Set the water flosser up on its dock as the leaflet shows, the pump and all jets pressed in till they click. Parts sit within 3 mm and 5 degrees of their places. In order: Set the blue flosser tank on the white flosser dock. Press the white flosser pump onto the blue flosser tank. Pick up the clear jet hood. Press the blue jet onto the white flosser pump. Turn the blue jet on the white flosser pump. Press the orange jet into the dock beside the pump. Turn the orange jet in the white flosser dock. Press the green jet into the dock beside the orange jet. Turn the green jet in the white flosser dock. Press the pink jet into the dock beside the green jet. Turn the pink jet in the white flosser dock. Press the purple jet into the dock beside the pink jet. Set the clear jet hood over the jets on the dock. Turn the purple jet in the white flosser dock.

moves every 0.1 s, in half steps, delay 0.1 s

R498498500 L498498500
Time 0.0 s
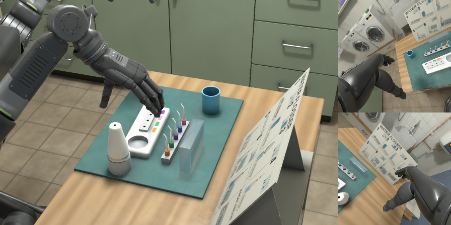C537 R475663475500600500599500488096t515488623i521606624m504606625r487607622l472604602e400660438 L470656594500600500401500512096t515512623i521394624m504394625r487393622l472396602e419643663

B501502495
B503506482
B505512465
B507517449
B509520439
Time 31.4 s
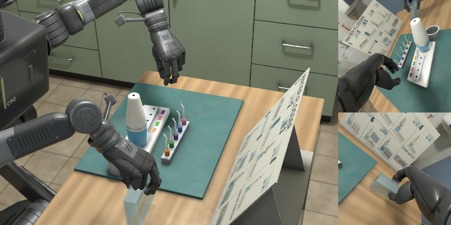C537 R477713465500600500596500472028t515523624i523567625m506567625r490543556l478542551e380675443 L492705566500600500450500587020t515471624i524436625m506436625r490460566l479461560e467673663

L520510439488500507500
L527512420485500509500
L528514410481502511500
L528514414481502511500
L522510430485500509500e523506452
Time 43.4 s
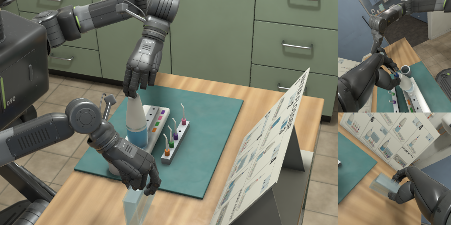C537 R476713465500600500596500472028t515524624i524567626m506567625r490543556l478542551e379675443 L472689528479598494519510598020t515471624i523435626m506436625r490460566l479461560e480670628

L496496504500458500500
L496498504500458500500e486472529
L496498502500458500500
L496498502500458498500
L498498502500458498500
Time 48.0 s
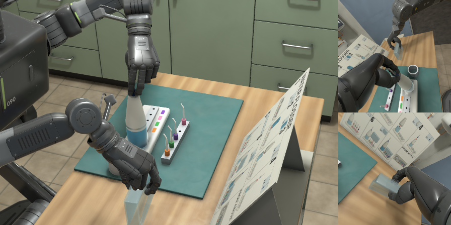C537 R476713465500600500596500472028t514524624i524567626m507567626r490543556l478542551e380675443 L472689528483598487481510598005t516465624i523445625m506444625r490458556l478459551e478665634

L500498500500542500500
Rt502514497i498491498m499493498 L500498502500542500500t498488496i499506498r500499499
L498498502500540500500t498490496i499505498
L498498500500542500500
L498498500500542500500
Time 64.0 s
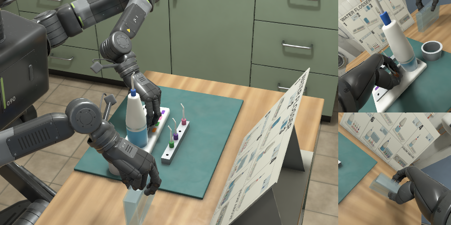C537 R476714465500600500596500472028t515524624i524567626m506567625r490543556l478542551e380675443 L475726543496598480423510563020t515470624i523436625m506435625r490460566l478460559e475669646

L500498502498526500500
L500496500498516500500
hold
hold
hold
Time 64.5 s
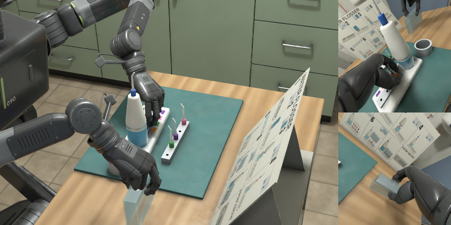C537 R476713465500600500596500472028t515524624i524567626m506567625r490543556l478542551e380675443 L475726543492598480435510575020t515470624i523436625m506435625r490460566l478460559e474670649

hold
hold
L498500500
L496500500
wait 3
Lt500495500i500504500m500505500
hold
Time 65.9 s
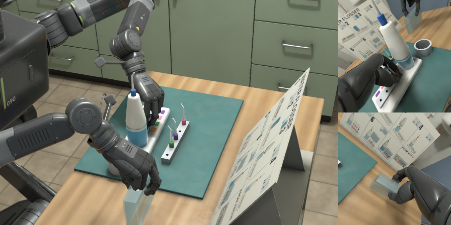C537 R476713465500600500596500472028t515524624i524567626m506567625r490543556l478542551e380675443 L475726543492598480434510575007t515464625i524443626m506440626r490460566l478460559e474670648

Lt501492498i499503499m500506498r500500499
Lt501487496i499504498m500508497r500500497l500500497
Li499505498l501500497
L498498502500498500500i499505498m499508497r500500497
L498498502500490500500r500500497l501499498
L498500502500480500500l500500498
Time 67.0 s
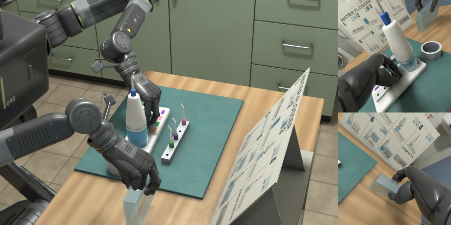C537 R476713465500600500596500472028t515524624i524567626m506567625r490543556l478542551e380675443 L475726542498598479416510553004t514462624i524445625m506441626r490460559l479459553e477668640

L498498500502458500500i498506498
L496500500500458500500r499499499l500499499
L498500500500458500500m499510496e506486441
L498498502500458500500
L498498502502458500500r500498499
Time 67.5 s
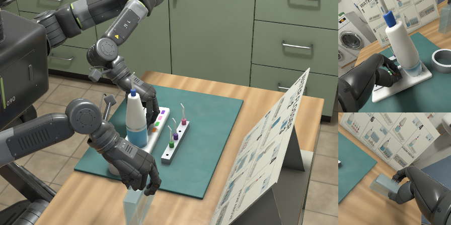C537 R476714465500600500596500472028t515524624i524567626m506567625r490543556l478542551e380675443 L475726542505598479403509520004t515462624i523445625m506441626r490459557l478458551e479664627

L498500500500458500500
L498500500500464498500e501490450
L498500502500474500500
L498498502502484500500
hold
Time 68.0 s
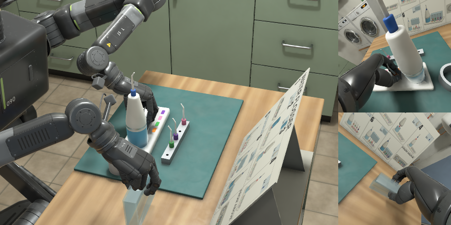C537 R476713465500600500596500472028t515524624i524567626m506567625r490543556l478542551e380675443 L475726542511598482401510491004t515462624i523445625m506441626r490457556l478458551e479662616

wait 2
Lt501491498i499504499m500506498
Lt500499500i500501500m500501500
Rt500514497i499492498m501493498 L498496502t500501500i500499500m500499500
L498496502t500501500i500498500m500498500
L500494502t500502499i500498499m500498499
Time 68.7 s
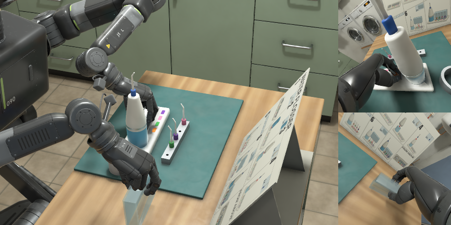C537 R476714465500600500596500472028t515524624i524567626m507567625r490543556l478542551e380675443 L475726542511598483401510489007t514464625i524443626m506440626r490457556l478458551e478662616

L500492502t500502499i500497499m500498499
L498478502t500507499i500493499m500495499r500501502l500501501
L498460502t501506500i500494500m500497500r500502506l501502505
L500434502i500496501r500501504l500501503
L502414502500504500500r500503504l501502505e482458525
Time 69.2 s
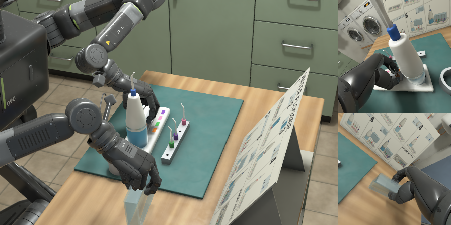C537 R476714465500600500596500472028t514524624i524567626m507567626r490543556l478542551e380675443 L475721542511598483401510489020t515470624i524436625m506435625r490459560l478460554e477659617

L506412496500522500500r500502504l500501504
L511422489500542500500
L517446487500556500500
Rt502515497m499493498 L519466487498562500500r500500502l501500501
L519484485498562500500e504534564
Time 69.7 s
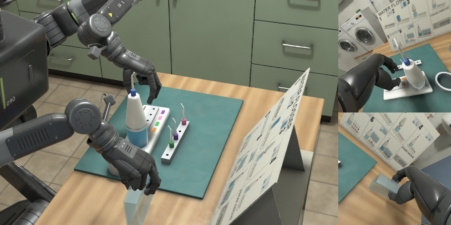C537 R476713465500600500596500472028t514524624i524567626m507567626r490543556l478542551e380675443 L477703540506598481402509518021t515471624i524435626m506435626r490461564l478461559e475657631

L519490485498564500500r500499501e502534554
L517496485500562500500r500499501
L517500485500562500500
L519504483498562500500
L519506483498562500500
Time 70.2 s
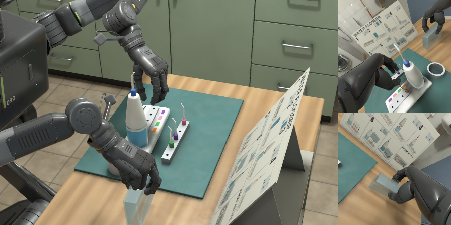C537 R476714465500600500596500472028t515524624i524567626m507567626r490543556l478542551e379675443 L482702535495598481425509566021t515471624i524435626m506435626r490460566l479461559e476665640

L519508483498564500500
L517508483498564500500
L517508483498564500500
L517510483500562500500
L517510481500562498500
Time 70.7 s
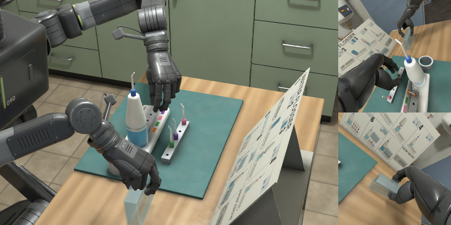C537 R476713465500600500596500472028t515524624i524567626m507567626r490543556l478542551e379675443 L486704531485598485469509595021t515471624i524435626m506435626r490460566l479461559e479675637

L517512481500562498500e516528445
L517510481498564500500
L517510483498564500500
Rt503515496m499492497 L515510483500562500500
L515510483500562498500
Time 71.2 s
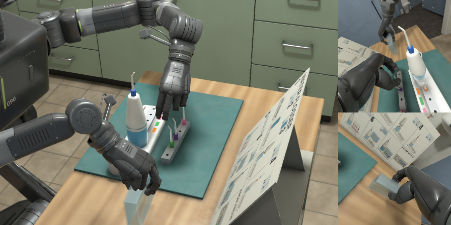C537 R477713465500600500596500472028t515524624i524567626m507567626r490543556l478542551e379675443 L491707527479598495521510597021t515471624i524435626m506435626r490460566l479461559e483682620

L515510483500560498500
L513510483500554500500
L509506487500542500500
L505502492500530500500
L502500500500516498500
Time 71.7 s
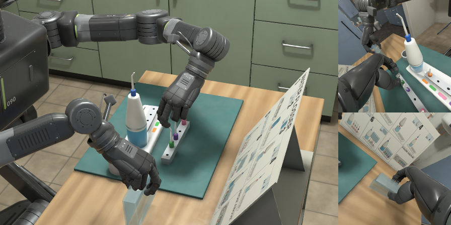C537 R476714465500600500596500472028t516524624i524567626m506567625r490543556l478542551e379675443 L494710523479598504561510579021t515471624i524435626m506435626r490460566l479461559e481683600

L500498502
hold
hold
Rt500515497m500493498
hold
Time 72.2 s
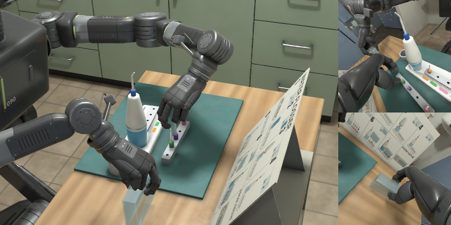C537 R476713465500600500596500472028t516524624i524567626m506567625r490543556l478542551e379675443 L495710523480598505565510576021t515471624i524435626m506435626r490460566l479461559e481683598

L498500502
L500512502500496500500
L500528502500494500500e503512510
L500546502500494500500e505520512
L500556504e503528510
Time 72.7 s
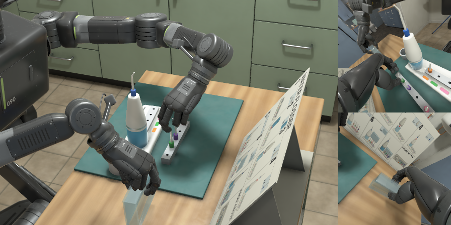C537 R476714465500600500596500472028t515523624i524567626m507567626r490543556l478542551e379675443 L495715522479598505562509578021t515471624i524435626m506435626r490460566l479461559e481685600

L498560504e502532506
L498554502e502530504
L498544502e500524502
L498534502
L498514502
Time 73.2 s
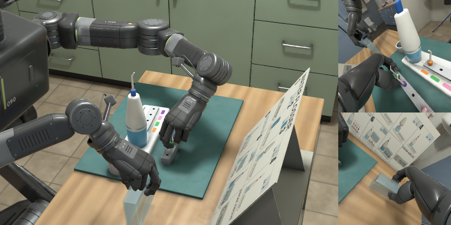C537 R477714465500600500596500472028t515523624i524567626m507567626r490543556l478542551e379675443 L495728522479598505562509578021t515471624i524435626m506435626r490460566l479461559e482691602

hold
hold
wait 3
L500496502
hold
hold
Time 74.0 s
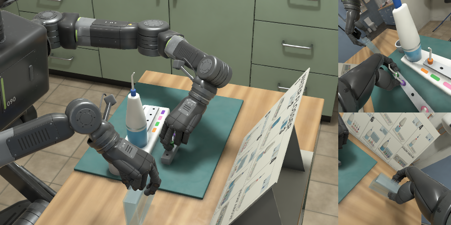C537 R476714465500600500596500472028t515523624i524567626m507567626r490543556l478542551e379675443 L495729522479598504562510578021t515471624i524435626m506435626r490460566l479461559e482692602

hold
Lt500498501i500504500m500503500
Lt500496501i500506500m500506500
Lt500495500i500506500
Lt500494500i500506500m500506500
Lt500494500i500506500m500506500
Lt500495500i500506500m500506500
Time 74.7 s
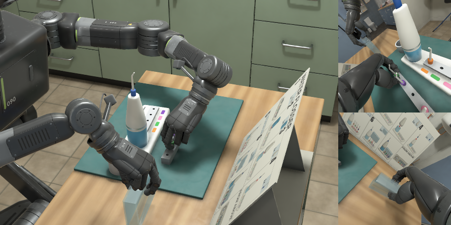C537 R476714465500600500596500472028t515523624i524567626m507567626r490543556l478542551e379675443 L495729522479598504562510578008t515466625i524443626m506442626r490460566l479461559e482692602

Lt500495498i499503498m500503498
Lt501486495i498507497m500506496r500500498l500500499
Lt502478491i497509495m499509494r500500497l500500497
Lt503476490i498511495m499511494
L498494502m499512494r500500497l501500497
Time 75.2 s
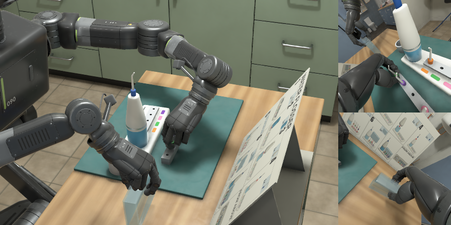C537 R476714465500600500596500472028t515523624i524567626m507567626r490543556l478542551e379675443 L495729522479598504562509578004t515463624i523445625m506444625r490460564l479461557e482692602

L498476502t502478491r500500497
L498454502i497510496l501499498
L498426502r500500497l500500498
L498408502
L498394504500496500500r500499497l500500498e493444486
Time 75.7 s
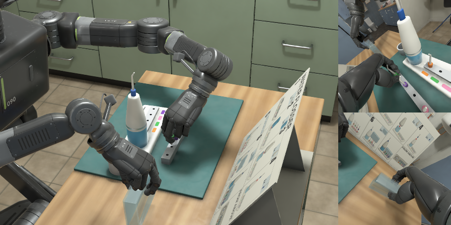C537 R476714465500600500596500472028t515523624i524567626m507567626r490543556l478542551e379675443 L495719522479598504562510578003t515462624i524446625m505443625r490460560l479460554e482686600

L499394508500490500500e494442498
L499408520500472500500e502454536
L500430532500452500500r499499498l500499499e507472582
L501460540500440500500e509488606
L501486544498436500500e503498614
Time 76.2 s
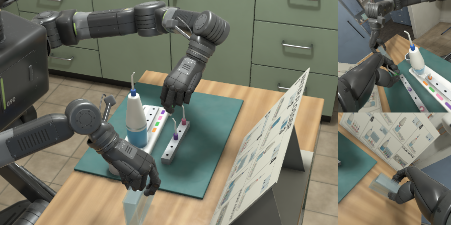C537 R476714465500600500596500472028t515523624i524567626m507567626r490543556l478542551e379675443 L496697526479598500543509590003t515462624i524446625m505443625r490459557l479460552e482676613

L499506542498436500500r500498499l500499499e497502608
L499514540498436500500e489500605
L494522536500436500500
L492522535500436500500
L488522531500436500500
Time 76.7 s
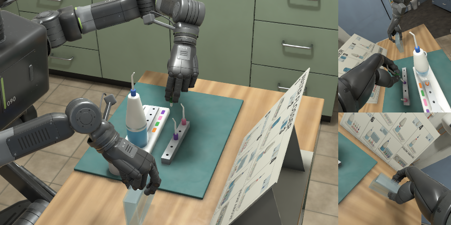C537 R476713465500600500596500472028t515523624i524567626m507567626r490543556l478542551e379675443 L496700535483598489490509599003t515462624i524446625m505443625r490457556l478458551e479675638

L484522529498436498500
L480520525500436498500
L477520524500434498500e484472531
L475522522500436498500
R498498500 L475522520500436498500
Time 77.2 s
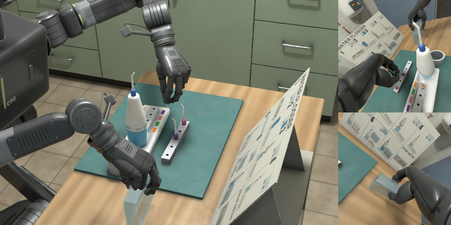C537 R476714465500600500596500472028t515523624i524567626m507567626r490543556l478542551e380675443 L492706541493598482440510579003t515462624i524446625m505443625r490457556l478458551e475671649

L473522518502436498500
L471522516502434498500
L469522516502434498500
L467522514502436498500e512472435
L467522512504436498500e511464421
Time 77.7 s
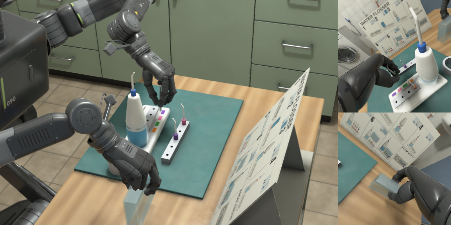C537 R476714465500600500596500472028t515523624i524567626m507567626r490543556l478542551e380675443 L486712546505598481408511537003t515462624i524446625m505443625r490457556l478458551e476666641

L467522512504436498500
L467522512504438500500
L469520510504442500500t501479492m500513493e502472414
L474516508504454502500e491462426
L482510505504468500500e487460447
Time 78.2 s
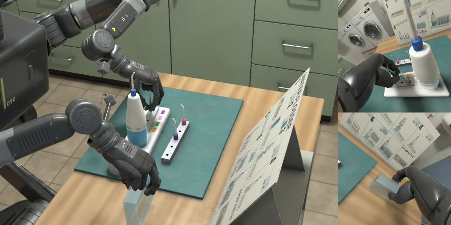C537 R477714465500600500596500472028t515523624i524567626m507567626r490543556l478542551e380675443 L479718549514598488402512487003t515462624i524446625m506443625r490457556l478458551e477658621

L488504505e490478471
L494500502502494500500e497490490
hold
L500498502
hold
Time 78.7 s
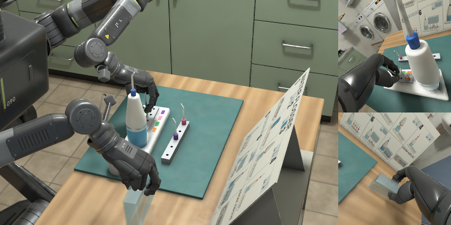C537 R476714465500600500596500472028t515523624i524567626m507567626r490543556l478542551e380675443 L477719549515598491404513477003t515463624i524446625m506443625r490457556l478458551e476655617

L498500502500500502500
L500502502502500504500
L500504502502500506500
L500506500504500504500
L500508500502500504500
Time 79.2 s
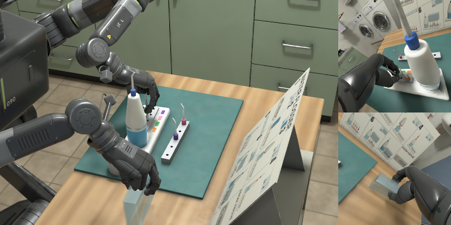C537 R476714465500600500596500472028t515523624i524567626m507567626r490543556l478542551e380675443 L477720549512599493403510477003t515463624i524446625m506443625r490457556l478458551e476656617

L500508502
L500508502
L498508502
L498510502
Ri499493498m499492496 L498510502
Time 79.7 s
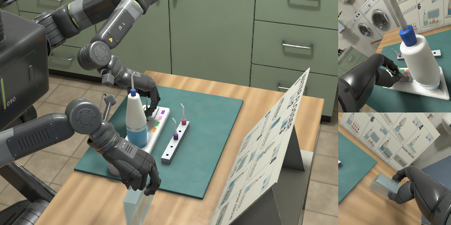C537 R476714465500600500596500472028t515523624i524567626m507567626r490543556l478542551e380675443 L477722549511599493403509477003t515463624i524446625m506443625r490457556l478458551e477657616

L498510502
L498510502
L498512502
L498512502
L500512502
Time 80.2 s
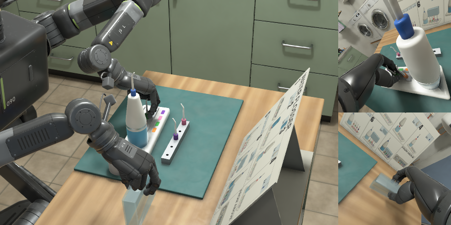C537 R476714465500600500596500472028t515523624i523566625m506566625r490543556l478542551e380675443 L477725549511599493403509477003t515462624i524446625m506443625r490457556l478458551e477659616

L498512502
L498516502
Rm500493498 L498518502
L498520504
L500518504
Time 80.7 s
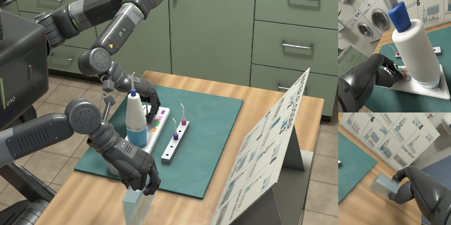C537 R476714465500600500596500472028t515523624i523567625m506567625r490543556l478542551e380675443 L477727549512599493403510477003t515462624i524446625m506443625r490457556l478458551e478660615

L498520504
L498524504
L500498502t502478491i497511496m499512495
hold
L500500502500500500500
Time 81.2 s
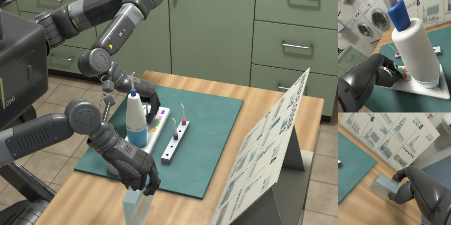C537 R476714465500600500596500472028t515523624i523567625m506567625r490543556l478542551e380675443 L477726549511599493403509477003t515462624i524446625m505443625r490457556l478458551e478660615

hold
hold
hold
L498498502
hold
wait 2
